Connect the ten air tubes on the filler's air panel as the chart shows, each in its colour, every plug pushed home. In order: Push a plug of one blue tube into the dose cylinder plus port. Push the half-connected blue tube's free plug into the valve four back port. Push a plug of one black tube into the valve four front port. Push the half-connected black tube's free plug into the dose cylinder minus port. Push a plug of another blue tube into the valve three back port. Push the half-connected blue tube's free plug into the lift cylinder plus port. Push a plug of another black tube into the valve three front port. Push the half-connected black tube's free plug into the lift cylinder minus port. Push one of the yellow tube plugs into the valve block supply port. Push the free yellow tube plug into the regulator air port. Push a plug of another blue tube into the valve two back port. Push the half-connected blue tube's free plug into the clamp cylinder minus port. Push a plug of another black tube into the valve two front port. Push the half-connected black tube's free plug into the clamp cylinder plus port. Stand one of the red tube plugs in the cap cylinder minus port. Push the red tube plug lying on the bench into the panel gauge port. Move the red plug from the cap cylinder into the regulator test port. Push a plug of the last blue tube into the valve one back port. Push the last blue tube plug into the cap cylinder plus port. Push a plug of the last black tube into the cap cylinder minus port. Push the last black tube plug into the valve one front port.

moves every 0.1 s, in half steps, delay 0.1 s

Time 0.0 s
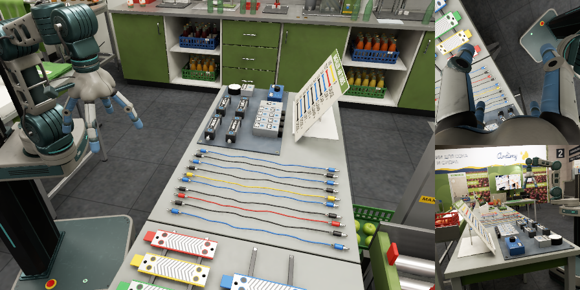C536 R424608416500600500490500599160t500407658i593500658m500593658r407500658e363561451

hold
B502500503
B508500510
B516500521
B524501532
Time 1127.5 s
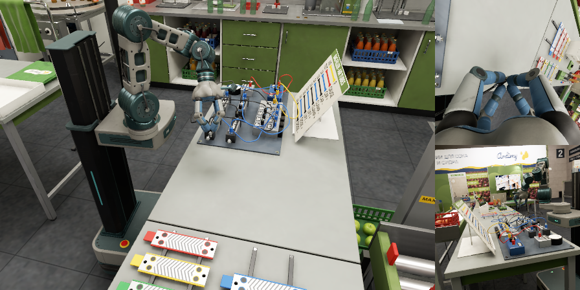C536 R494642471511582444442460429011t500481655i511500652m500511652r482500655e433561486

R519462518510464502500i495500497m500495497
R518464516511462504500r513499493
R515466515511462504500e464502483
R515468515509464505500
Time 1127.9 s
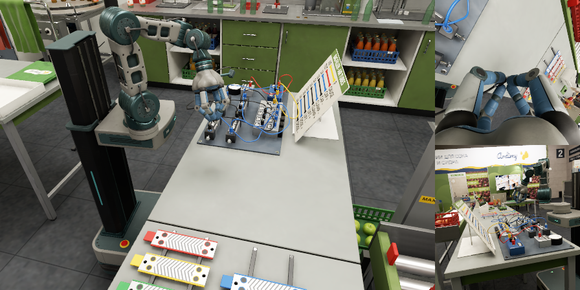C536 R498634475523587456466465413010t500481655i511500651m500510651r482500655e425561480

R514470518509464505500
R517474519509462505500
R514476518509462505500
R514478518508464508500
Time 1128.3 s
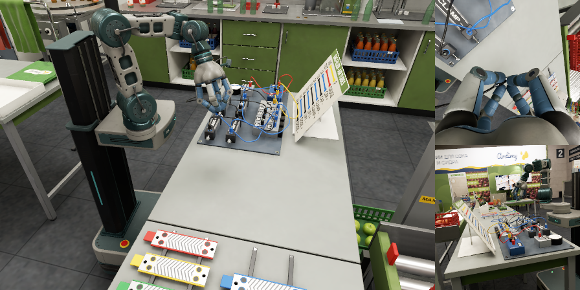C536 R501628480530590469493470405010t500481655i511500651m500510651r482500655e420562478

R515480519509464509500
R515484524509464509500
R513484525509464509500
R515486524508464512500t500507496i497500498m500497498r511499494
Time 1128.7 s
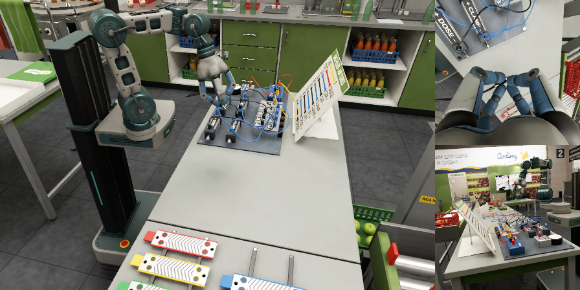C536 R504624485530594482521475405010t500481655i511500651m500510651r482500655e418562479

R516488526508464512500t500508496i495500498m500495498r513499494
R515488528506464513500r513499494
R513488529506464513500r513499494
R516490530505464515500i495500497m500495497r513499493
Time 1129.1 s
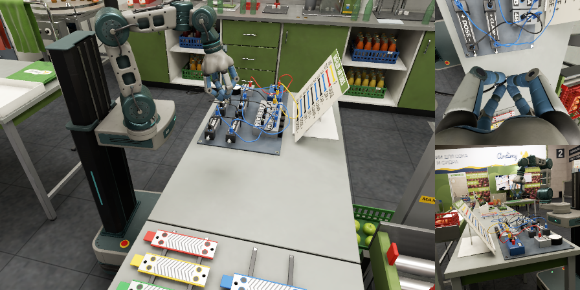C536 R507622491524597493547483414010t500481655i511500652m500510652r482500655e422561481

R515490528505464515500r513499493
R514490531502464514500r513499493
R514492531501464513500r512499493
R516494532501464513500r512499493
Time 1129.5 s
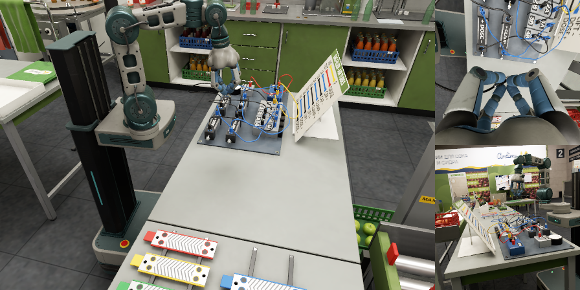C536 R510620499513599500573491432010t500481655i510500652m500510652r482500655e431561484

R516494532499464513500r512499493
R516496532499464512500t500507497i498500499m500498499r510498496
R517498534498464510500t500508496i496500497m500496497r512498494
R516500532498462510500t500507497i498500499m500498499r510498496
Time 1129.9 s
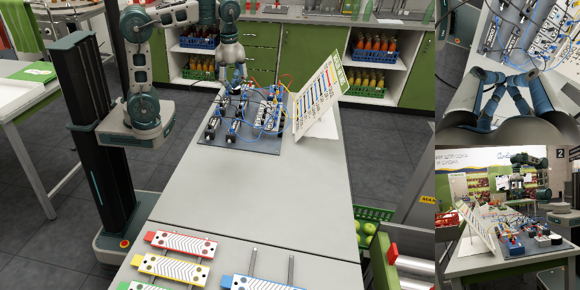C536 R513619505505600501587496452011t500481655i511500652m500511652r482500655e440561487

R517502534498462510500t500508496i496500497m500496497r512498493
R519502533497462508500i495500497m500495497r513498493
R519504533497462508500r513498493
R519506533496464506500r512498494e549512511
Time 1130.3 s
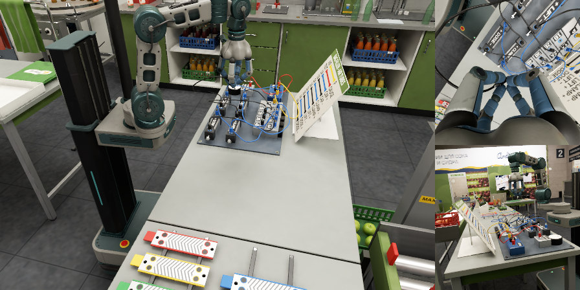C536 R517620513497600499598502482010t500481655i511500651m500510651r482500655e450562490

R521506532494464507500r512498494e550518513
R520508530494462507500t500507497i497500499m500497499r511498495
R521510537496462506500t500508496i495500498m500495498r512498494
R522510534497464503500r513498494
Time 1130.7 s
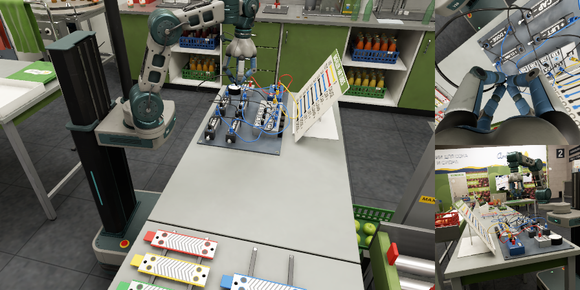C536 R521621520494600494600506506011t500481655i511500652m500511652r482500655e461566494

R520510530496466502500i495500497m500495497r513498493
R517510528496468502500r513498493
R515510524496474502500r513498493
R511506515498484501500t500507497i498500499m500498499r510498495
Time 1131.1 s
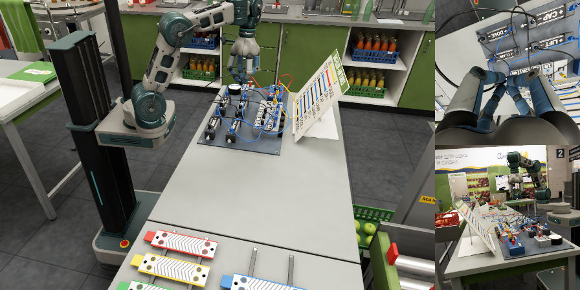C536 R525623525495599490595508529010t500481655i510500652m500510652r482500655e468569498

Rt500503499i504500501m500503501r504498498
R500500500t500502499i505500502m500505502r502498499
Rr502498499
Rr503498499
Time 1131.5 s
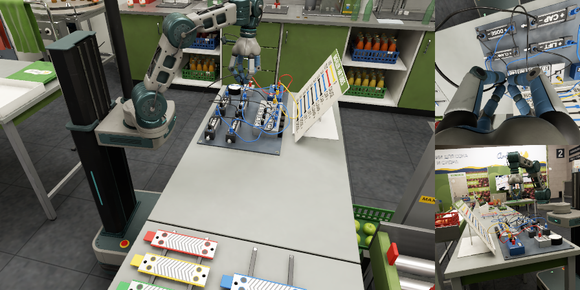C536 R525623526495599490594508532015t500480656i515500653m500514653r481500655e469570499

Rm500501501r504498499
Rr504498498
Rr504498498
R502500499504496498500r504498498
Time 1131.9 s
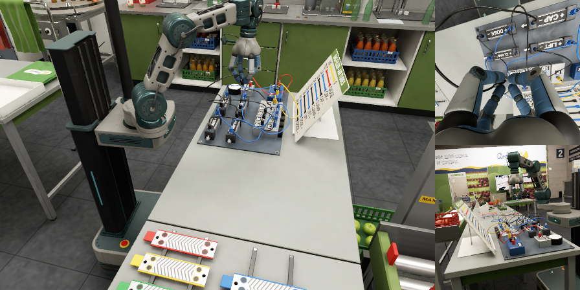C536 R525623526495599490595508532016t500480655i515500654m500515654r481500656e469570499

R503500501507488497500r504498498
R504502500511478495500r504498498
R507502501515472495500r504498498
R509504500517468495500t500504499i498500500m500497499r507498498
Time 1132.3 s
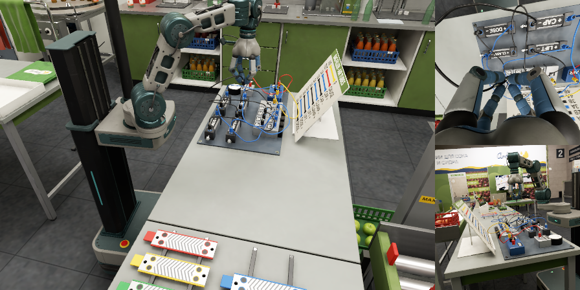C536 R527624526498600497589503545016t500480655i515500654m500515654r481500655e466568496

R512504501517466495500t500505498i496500498m500496498r509497496
R511504500518466496500t500507497i494500497m500494497r511497495
R511506504517466499500t500508496i493500496m500494496r512497494
R511506506517466499500t500509495i493500496m500493496r513497493
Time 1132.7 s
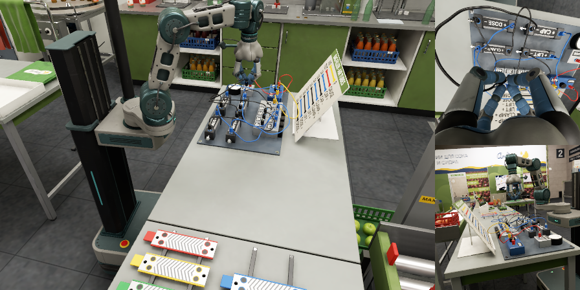C536 R529625527500599510575493566011t500481655i511500652m500511652r482500655e466564496

R511508504518468501500r514497493
R512510503516468502500r514497493
R517512508514466502500r514497493
R520520515512468503500r514497493e555510521
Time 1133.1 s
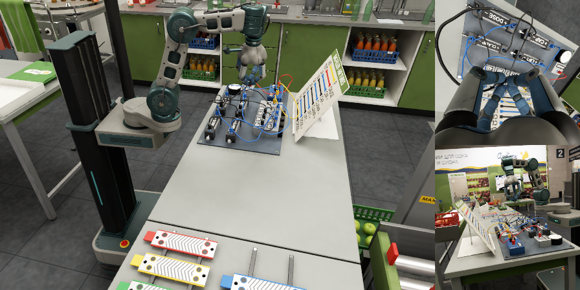C536 R532626529496597522556484581010t500481655i511500651m500510651r482500655e476566498

R527532527508474503500r514497493e543510523
R529538535498486501500r514497493e519508513
R524538535488500497500r513497493e488504508
R517536534480508494500r513497493
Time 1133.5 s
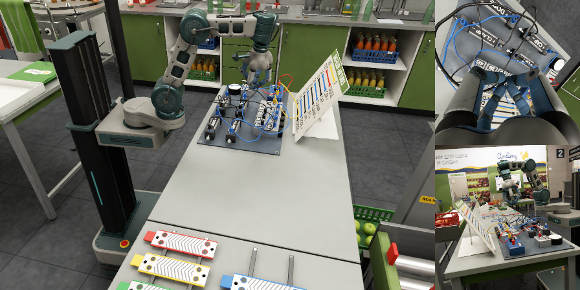C536 R537634536492597521547485587010t500481655i511500651m500510651r482500655e481567502

R521532537474506492500r514497493
R529526542471500489500r514497493
R535522544471494489500t501509496r514497493
R538514542475482489500r514497493
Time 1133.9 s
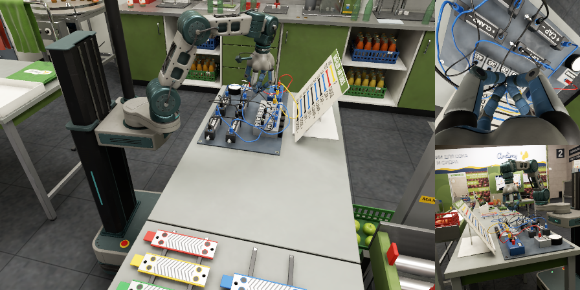C536 R544641543498600503546499589010t500481655i511500651m500510651r482500655e481571510

R542510540477474488500r514497493
R541512539475472487500r514497493
R532516538472476486500r514497493
R523520536469486483500r514497493
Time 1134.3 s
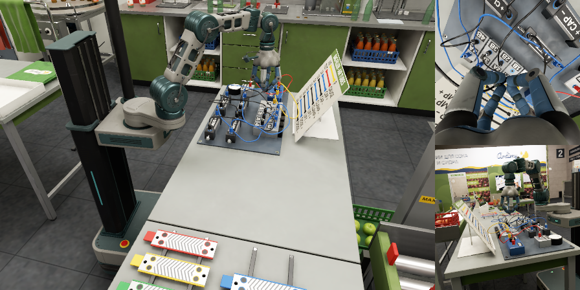C536 R553643551506599487528511595010t500481655i511500651m500510651r482500655e487573528

R516524532465496481500r514497493
R510528528462502479500r514497493
R506530524462506479500r514497493
R505526515466508482500r514497493
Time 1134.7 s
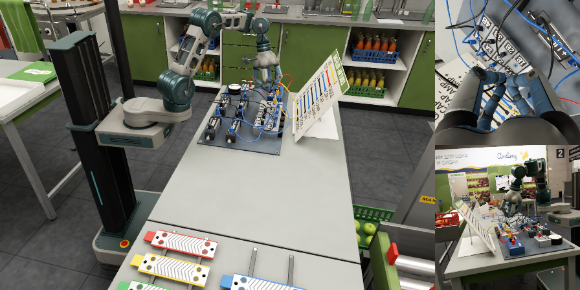C536 R556649557519591464530529591010t500481655i511500651m500510651r482500655e489576548

R503522512472508486500r514497492
R500516509480508489500r514497492
R498510505485508491500r514497492
Rt501505498i499500500m500499500r509497496
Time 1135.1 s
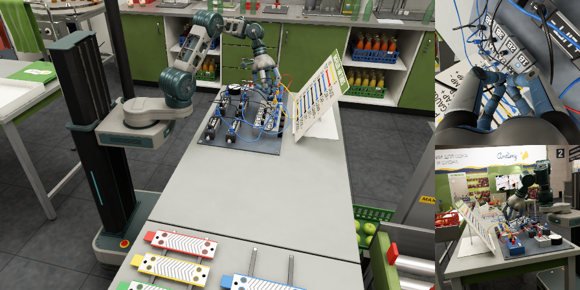C536 R557653559524583449538540583010t500481655i511500651m500510651r483500655e491581560

Rt501501500i504500502m500505502r502497499
R500500500t501503499r502497499
Ri503500502r502497499
Rm500501501r503497499
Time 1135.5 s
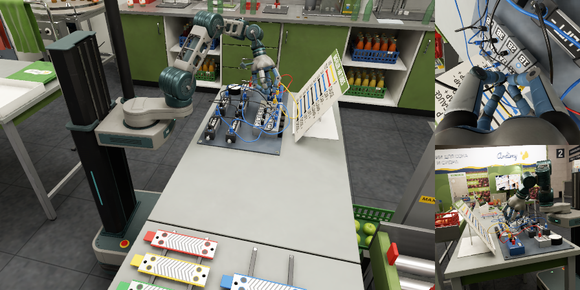C536 R557653559524582449539540583015t500480656i514500653m500515653r481500656e491581561

Rr504497499
Rr504497498
Rm500499500r505497498
R494508496t500503499i499500499m500498499r507500497
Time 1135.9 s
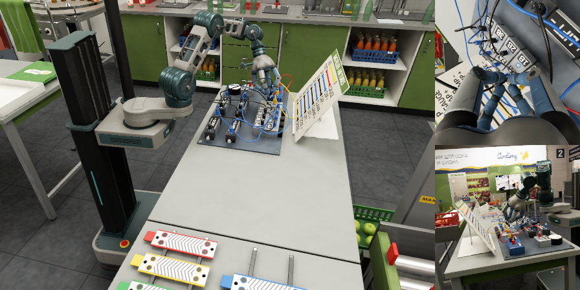C536 R557653559524582449539540583015t500481656i515500654m500515654r480500656e491581561

R483522492i498500499
R483532490t500504499
R489538494498500501500t500505498i498500499m500498499r507500497
R495538498t500504499i499500500m500499500
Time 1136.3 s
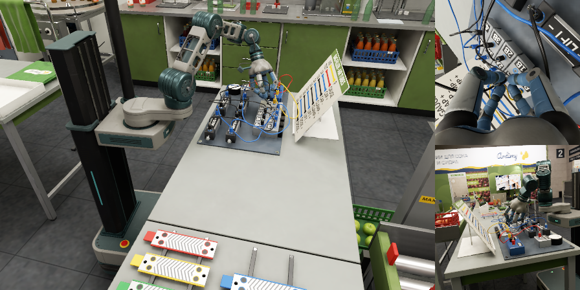C536 R554659557524582448539541583013t500481656i513500653m500513653r481500656e490581558

R498530501500500500500
R499520498t500505498i498500500m500499500r508500497
R500514500i499500500r507500497
R500510500t500505498
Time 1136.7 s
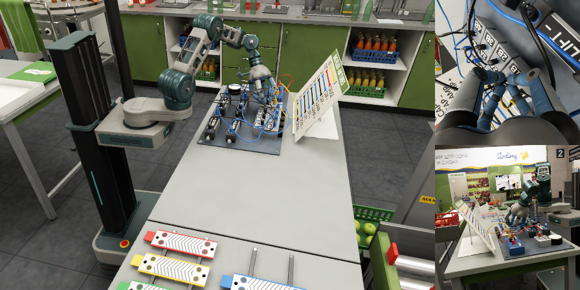C536 R554664557524582448539541582013t500481656i512500654m500512653r481500656e490583558

R500506500
R499504498
hold
hold
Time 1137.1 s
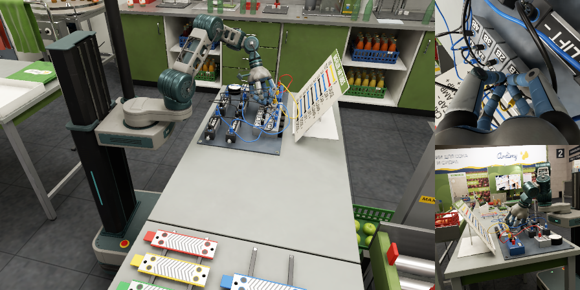C536 R554665557524582448539541583013t500481656i513500654m500512653r481500656e491583558

hold
R501502502
R500504500
R500504500
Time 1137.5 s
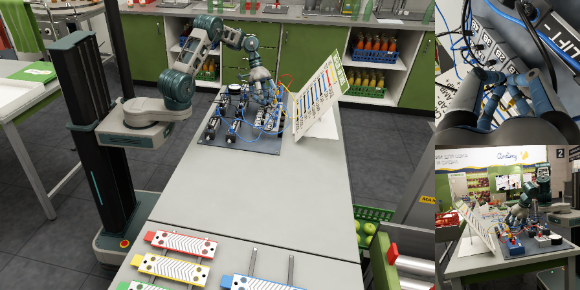C536 R554665557524582448539541583013t500481656i513500654m500512653r481500656e491583558

Rt500506498i498500499m500498500r509500497
Rt500507497i496500498m500496498r511500495
Rt500509496i494500497m500494497r513500494
Rt500512494i489500494m500489494r518500491
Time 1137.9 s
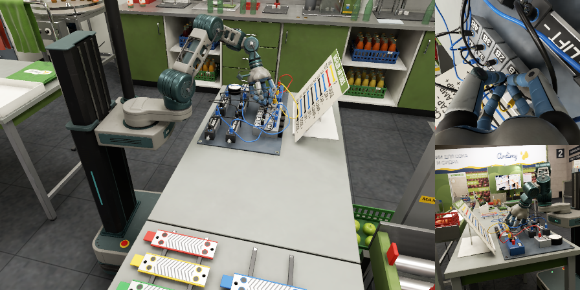C536 R554665557524582448539541583011t500481656i511500653m500511653r482500656e491583558

R500506500t500519489i481500487m500481487r527500483
R500508500t500521488i478500485m500478485r531500480
R500510500m500479485
R502510499503500501500i479500485
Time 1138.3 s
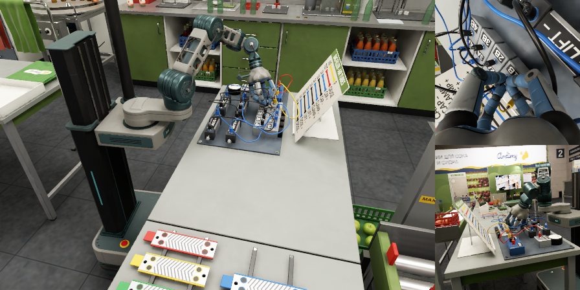C536 R554666557525582448539541582007t500482655i509500652m500508652r483500655e491584558

R501504497513500505500
R502500495525500511500m500480486
R503496492531500515500t500514493i487500492m500487492r522500487
R503494497531498515500t500504499i501500501m500501501r507500497
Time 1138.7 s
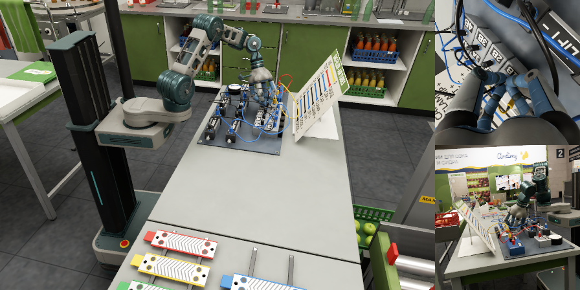C536 R554666557519589460537532587007t500482655i509500652m500509652r483500655e491581549

R500492496531498515500t500497502i512500505m500512505r496500502
R502492495528500514500t500496502i512500505m500513505r495500502
R502494495519502509500t500496501r495500502
Rr495500501
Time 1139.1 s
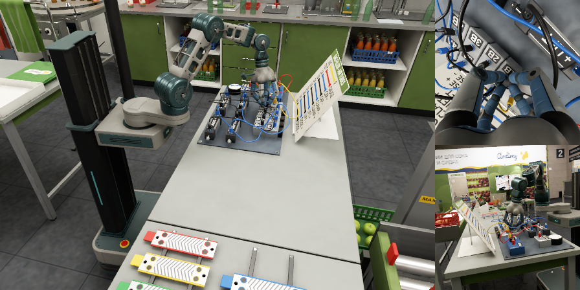C536 R554665557511596476534519592023t500478658i520500657m500520657r479500657e491578538

R501498497503500501500
Ri495500500m500496500r499500500
Rt500501500i495500500r501500500
hold
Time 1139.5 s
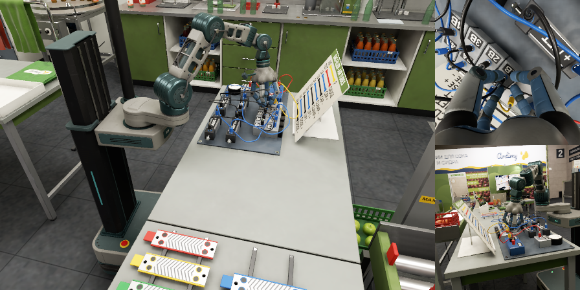C536 R554665557511597477534519592023t500477658i518500657m500519657r476500658e491578537

Rt500505498i494500497m500495497r508500497
Rt500514494i483500490m500483491r520500490
Rt500517491i477500486m500477487r526500486
Ri482500489m500482489
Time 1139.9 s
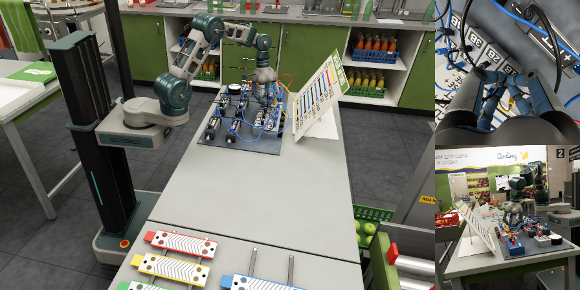C536 R554665557510597477534518592010t500481656i509500653m500510653r481500657e491578537

R500504500
R500508500t500514493
R499512498t500515493i484500490m500484490r524500486
R499516498t500517491i481500487m500481487r527500483
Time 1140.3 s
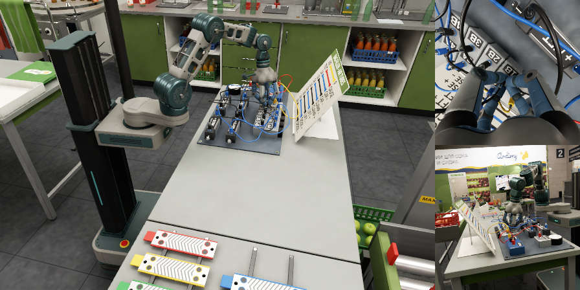C536 R554665557511597477534518592009t500481656i509500653m500510653r481500656e491578537

R499518498t500519490i478500485m500478485r530500481
R499520498t500520489i477500484m500477484r531500480
R499522498
R500520500
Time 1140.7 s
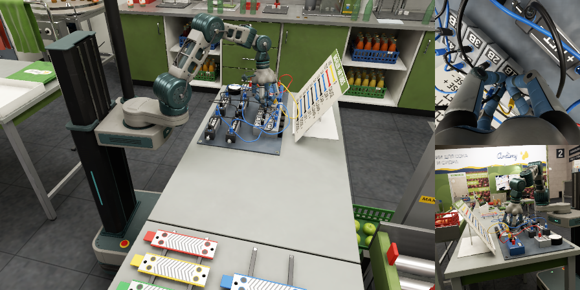C536 R554667556511597477534518592009t500482656i508500653m500510653r482500656e491578537

R498516501
hold
hold
R500510500t500517491i482500487m500481487r527500484
R500504500t500512494i487500492m500487492r520500490
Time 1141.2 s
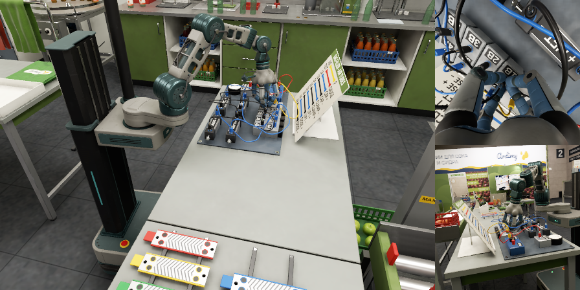C536 R554667556511597477534518592009t500482656i508500653m500510653r482500656e491578537

Rt500504498i495500497m500495497r507500497
Rt500499500i501500500m500501500r499500500
Rt500498500i502500500m500502500r498500500
R499504498
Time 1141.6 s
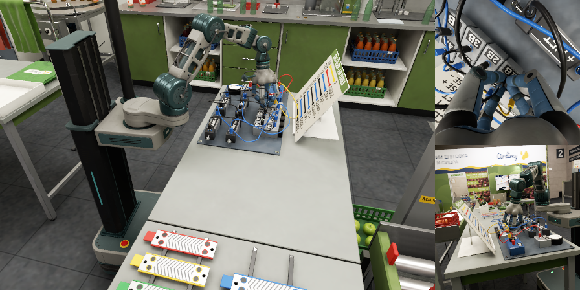C536 R554667557511597477534518592014t500479656i511500654m500512654r479500657e491578537

Rr500500499
R499500498t500498499i502500499m500502499r498500499
R498484501t500497499r497500499
R499464503t500497500
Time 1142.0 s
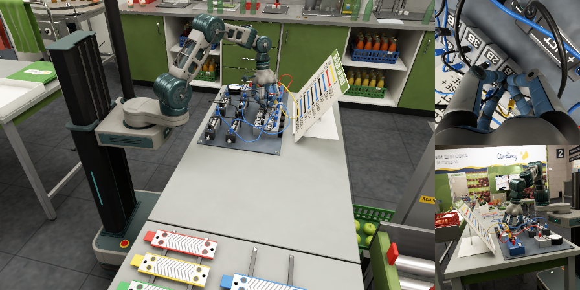C536 R554666556510597477534519592018t500477655i512500653m500514653r477500656e491578537

R497444508t500501500i501500500m500501500
R492434512500498500500t500500501i508500502m500506502r500500501
R487430515503494501500t500499501i510500503m500509503r499500501
R480430513503492503500t500498502i511500504m500509504
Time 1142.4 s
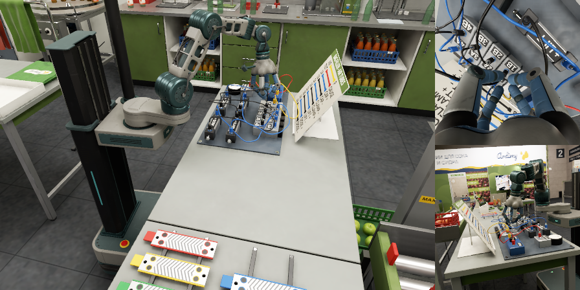C536 R552653559511597478532517593023t500476656i518500654m500519654r475500656e488574538

R470434511506494504500t500498501m500507503r499500501
R464438512507494506500i505500502r499500501
R461446511507494506500t500499500r499500501
R465456509507496506500
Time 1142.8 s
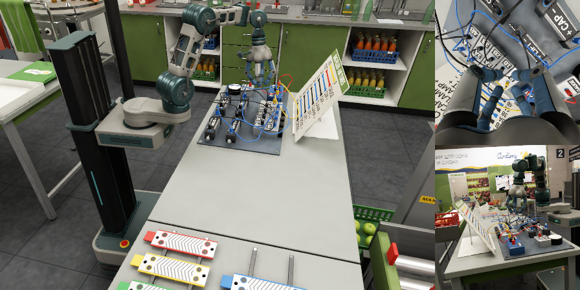C536 R545639561509598484527513595032t500474657i525500657m500525657r474500657e482569535

R468468508507496506500m500501500
R477476503506498504500
R487488501
hold
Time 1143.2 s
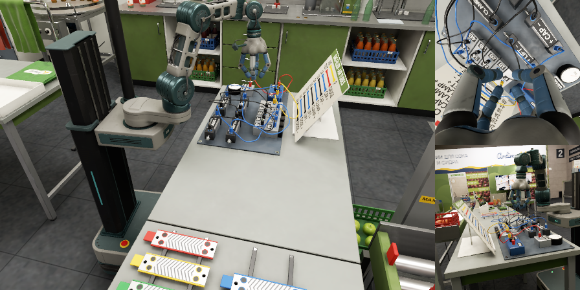C536 R540634562507599488525510596033t500474657i526500657m500526657r474500658e478567533

hold
hold
R489488505503508501500t500496500i505500500m500505500r496500500
R475476513506516504500t500493500i507500500m500507500r494500500
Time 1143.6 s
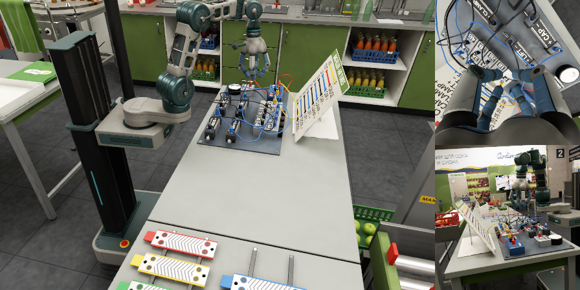C536 R539633563506599489527509596034t500473657i527500657m500527657r473500658e478567533

R464466518508524503500t500492500i508500500m500508500r492500500
R459464520509528505500
R455466522511532504500t500493500i507500500m500507500r492500500
R456470524511532504500i506500500m500506500
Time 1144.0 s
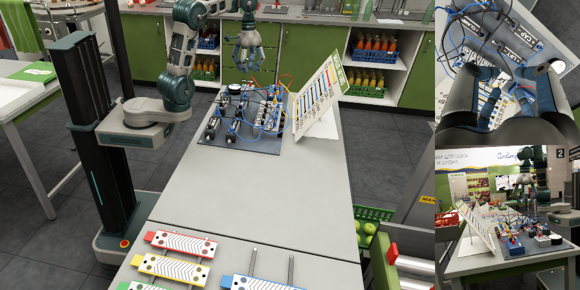C536 R530626568502600495545504589051t500465657i535500657m500535657r465500658e474565532

R457470521510532502500t500492500i509500500m500508500r492500500
R458472523510532502500i506500500
R459476525508532503500t500492500i508500500m500509500r492500500e490498507
R463480521508530503500t500495500m500506500
